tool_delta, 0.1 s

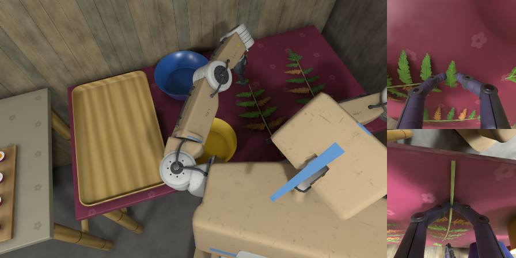R 259 932 460, -15 91 39, -94 0 -35, 0, tips 0 -8 145, 0 7 146. L 161 910 732, 26 97 0, -10 2 100, 16, tips 0 16 146, 0 -17 147. Base. Camera 949, -5 88 48, 100 6 0

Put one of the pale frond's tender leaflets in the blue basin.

R500500500t500513494i500482491 L503502457499501500485t500494498i500511496 B500500500
